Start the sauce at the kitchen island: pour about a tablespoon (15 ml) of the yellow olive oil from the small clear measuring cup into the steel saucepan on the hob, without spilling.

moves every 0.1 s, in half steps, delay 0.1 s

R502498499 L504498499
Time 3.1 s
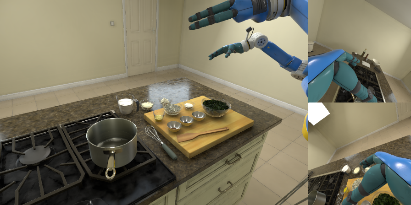C529 R588566506424538448454526585096t515488623i521606624m504606625e709582502 L530513375421536550553500585096t515512623i521394624m504394625e567520296

L496508493502504499500
L485522486505514496500
R503496497 L471542476508522493500e536568436
L463556470512530490500e547596429
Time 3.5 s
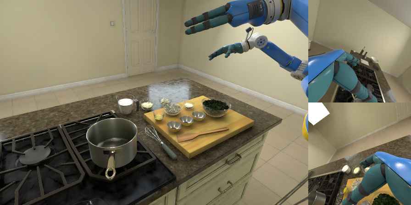C529 R588566507424538448455526585096t515488623i521606624m504606625e709582502 L528515374424536553557498582096t515512623i521394624m504394625e569523292

L457568470514534491500e555618428
L454576473514536491500t500499500i500501500m500501500e564618438
L452584482512538492500e567608454
L453586490510538493500t500498501i500501501m500502500e563588467
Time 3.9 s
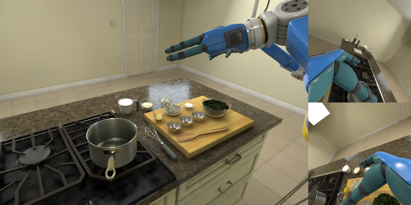C529 R588566506424538448455526585096t515488623i521606624m504606625e709582502 L519531369443535574575486565096t515511623i521395624m504394625e579544279

L454592500508538493500e557568474
L455596510507538496500t500498501i500503501m500503500
L459600522503536497500m500502500
L464600532500532500500t500498501i500499500
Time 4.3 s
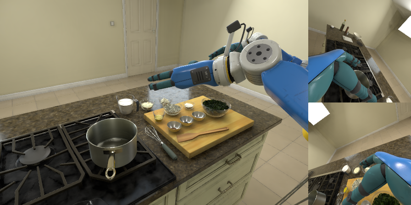C529 R588566506424538448455526585096t515488623i521606624m504606625e709582502 L510550371466533588589480542096t515509624i521399626m504397625e590559273

L470598545496528501500t500496501i500498499
L476594558492522502500t500492502i500501500m500502500e456490520
L482588569489518504500t500499500i500499500m500501500e442492529
L489582577485514505500t500495501i500504501m500503500
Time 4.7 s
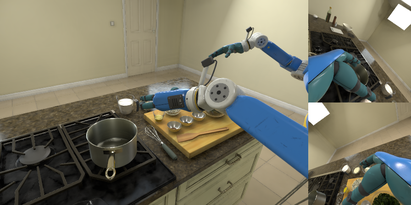C529 R588566506424539448455526585096t515488623i521606624m504606625e709582502 L504571381482535592595481525090t515504625i521399626m504398625e586560275

L495574583483510505500t500501499i500503500m500503500
L501570590479506507500t500497501i500504501
L504564591477504507500t500491501i500506501m500504500
L507560594477502507500t500499500i500501500m500502500
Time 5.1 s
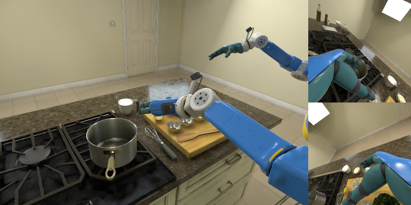C529 R588566506424539448455526585096t515488623i521606624m504606625e709582502 L503587398487546588597488521086t515502626i521403626m504401625e573562284

L511558595477498507500t500494500i500504500m500503500
L515556600475496506500t500507498i500496499m500499500
L516544591477496505500t500499500i500500499m500502500
L515532573480498504500t500506499i500497499m500499500
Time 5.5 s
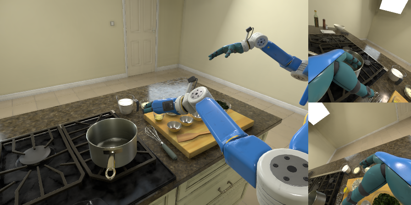C529 R588566506424539448455526585096t515488623i521606624m504606625e709582502 L505599417484559579597496523081t515500625i521404626m504403625e558572301

L514524558484498503500
L516522556486498502500e459490568
L517524560486496502500e440438576
L511526560482494504500e441432586
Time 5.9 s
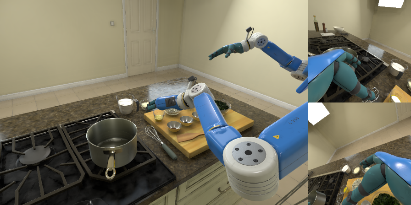C529 R588566506424538448455526585096t515488623i521606624m504606625e709582502 L507606430481567572597501525086t515503625i521403626m504403625e551578317

L510528564480494502500e456464594
L515534579477494501500e471504614
L519540595473492502500e482524636
L522544602469492501500e493522649
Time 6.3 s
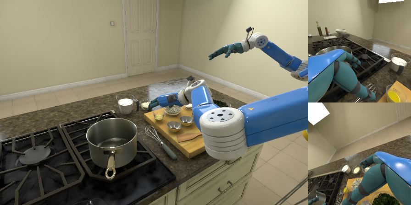C529 R588566506424538448455526585096t515488623i521606624m504606625e709582502 L509613444476576561595507529086t515504625i521403626m504403625e542570336

L521544600469494501500e502502651
L518540589472496498500e506480639
L513536574477496499500e511468622
L506532551480500498500e514474590
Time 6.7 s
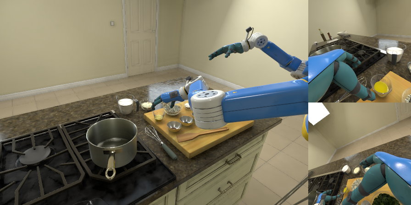C529 R588566506424538448455526585096t515488623i521606624m504606625e709582502 L512622461474586545594512531086t515504625i521403626m504403625e541571365

L500528534484502497500e514484565
L499518515
L499506504497502499500
hold
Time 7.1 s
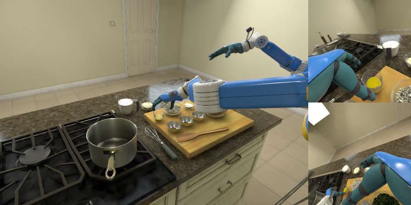C529 R588566507424538448455526585096t515488623i521606624m504606625e709582502 L513628470475590535595514529086t515504625i521403626m504403625e544567379

hold
hold
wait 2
L501496496
hold
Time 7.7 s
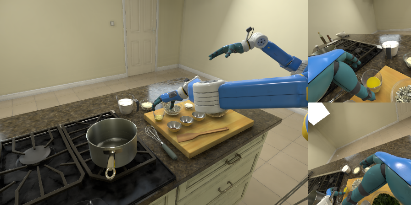C529 R588566506424538448455526585096t515488623i521606624m504606625e709582502 L513629470476590535595514529086t515504625i521403626m504403625e544567379

hold
L503496495
hold
L501496497
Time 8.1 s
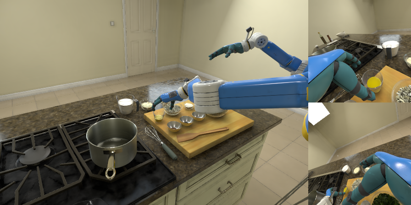C529 R588566506424538448455526585096t515488623i521606624m504606625e709582502 L513628469476590535595514529086t515504625i521403626m504403625e544567379

L498502501
L489518504e505498515
L482534508e509498520
L479540513e513506527
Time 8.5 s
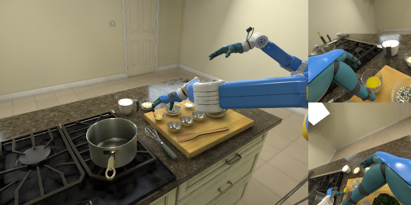C529 R588566506424538448455526585096t515488623i521606624m504606625e709582502 L511631470476590535595514529086t515504625i521403626m504403625e544567380

L483542514e516508531
L490540514e517506533
L493534513
L497528509
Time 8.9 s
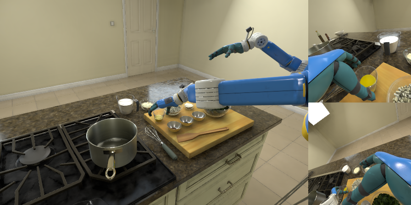C529 R588566506424538448455526585096t515488623i521606624m504606625e709582502 L508640473476591535595514529086t515504625i521403626m504403625e547568385

L500522506
L499516504
L499512504e511504515
Le506496513
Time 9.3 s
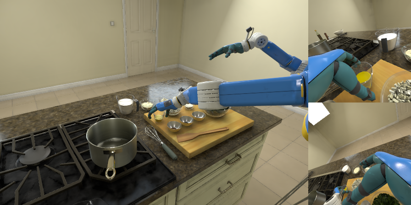C529 R588566506424538448455526585096t515488623i521606624m504606625e709582502 L508644475476591535595514529086t515504625i521403626m504403625e549571389

hold
hold
Lt500493500i500508500m500509500
Lt500490500i500512500m500512500
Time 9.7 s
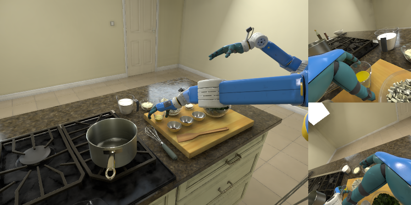C529 R588566506424538448455526585096t515488623i521606624m504606625e709582502 L508645476476590535595514529085t515503625i521403626m504403625e550570390

Lt500490500i500511500m500512500
Lt500491499i500511500m500512500
Lt500491500i500511500m500511500
Lt500490500i500505500m500505500
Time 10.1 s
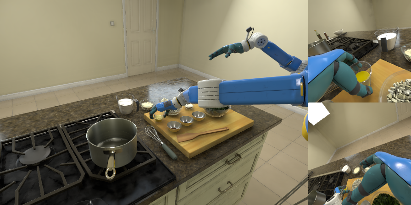C529 R588566506424538448455526585096t515488623i521606624m504606625e709582502 L507645476476590535595514529056t516490625i521419626m504420625e550570390

Lt500501500i500501500m499500500
Lt500497500i500502500m500499500
Lt500493499i500506499m500501499
Lt500490499i500507499m500503499
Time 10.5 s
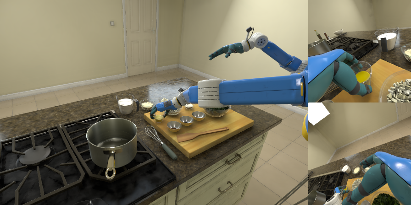C529 R588566506424538448455526585096t515488623i521606624m504606625e709582502 L508645476476590535595514529053t516489625i521421626m504422625e550570390

hold
Lt501489499i500507500m500504500
hold
hold
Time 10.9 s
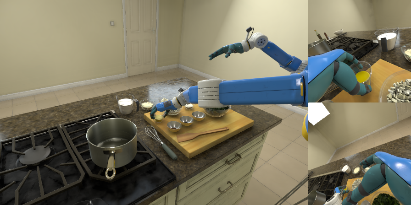C529 R588566506424538448455526585096t515488623i521606624m504606625e709582502 L507645476476590535595514529049t515487624i521423625m504425625e550570390

hold
L501488496
L501474496
L498456494
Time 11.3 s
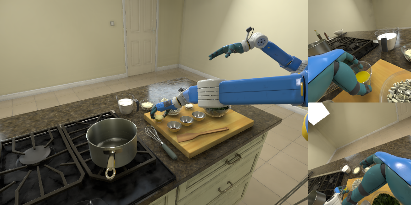C529 R588566506424538448455526585096t515488623i521606624m504606625e709582502 L507644475476590535595514529049t515488625i521424625m504425625e550570390

L500440494
L496422489
L492410482
L485400471
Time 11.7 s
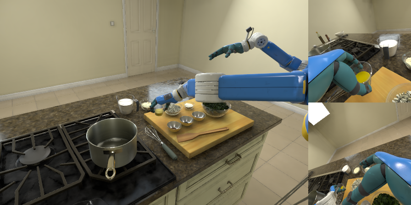C529 R588566506424538448454526585096t515488623i521606624m504606625e709582502 L507634475476590535595515529049t515488625i521424625m504425625e546564387

L477396459500502500500
L469400443
L461410430499502498500
L454424420
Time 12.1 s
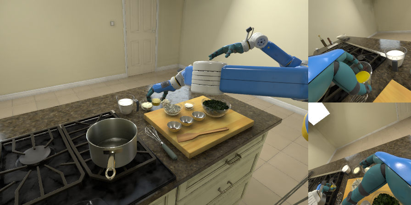C529 R588566507424538448454526585096t515488623i521606624m504606625e709582502 L502612466476590535595515528049t515488625i521424625m504425625e540551376

L449436411497502499500
L447452406491502499500
L444462402485500499500
L442474403480500498500
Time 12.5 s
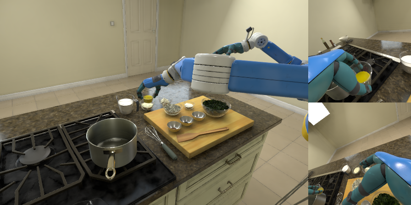C529 R588566506424538448454526585096t515488623i521606624m504606625e709582502 L491601448477592532595515526049t515488625i521424625m504425625e537542359

L442482403480500496500
L441492401478500497500
L441500401478502497500
L441506401478502497500
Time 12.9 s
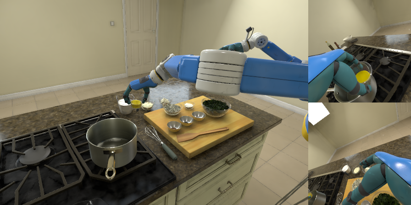C529 R588566506424538448455526585096t515488623i521606624m504606625e709582502 L480599431479596520596516524049t515488625i521424625m504425625e537538347

L441512401479500498500
L444518404479500498500
L448522409480500498500
L454522420482500497500
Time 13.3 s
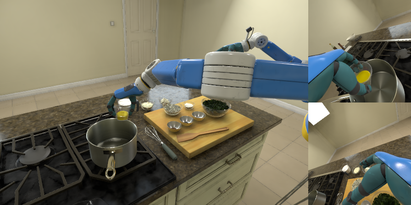C529 R588566506424538448455526585096t515488623i521606624m504606625e709582502 L467602408481598504596518520049t515488625i521424625m504425625e538537340

L462522432482500497500
L470518446485500499500
L479516460489500499500
L491508478
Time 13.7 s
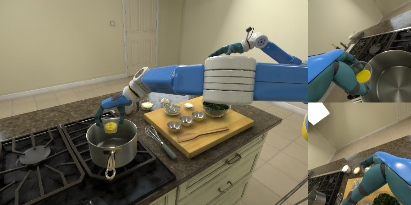C529 R588566506424538448455526585096t515488623i521606624m504606625e709582502 L458607395483598493597518518049t515488625i521424625m504425625e539539337

L499500492498500501500
hold
hold
hold
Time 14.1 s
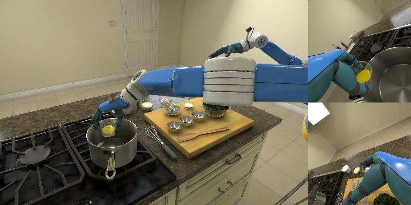C529 R588566506424538448455526585096t515488623i521606624m504606625e709582502 L457609393483598491597518518049t515488625i521424625m504425625e539539337

hold
hold
L505494503
hold
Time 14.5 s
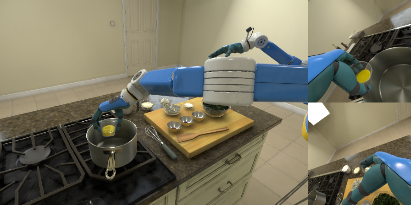C529 R588566506424538448455526585096t515488623i521606624m504606625e709582502 L458608393483598491597518518049t515488625i521424625m504425625e539539337

hold
hold
hold
hold
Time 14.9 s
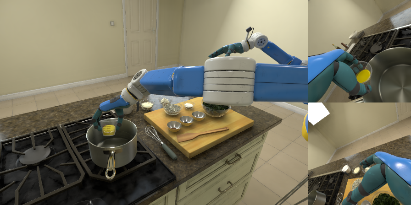C529 R588566506424538448455526585096t515488623i521606624m504606625e709582502 L458608393483598491597518518049t515488625i521424625m504425625e539539337

hold
hold
hold
hold
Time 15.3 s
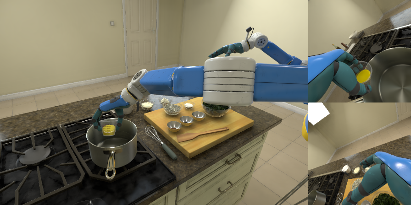C529 R588566506424538448455526585096t515488623i521606624m504606625e709582502 L458608393483598491597518518049t515488625i521424625m504425625e539539337

L503500501489500499500
L503506503480500498500
L506514506470502497500
L506520506465500496500
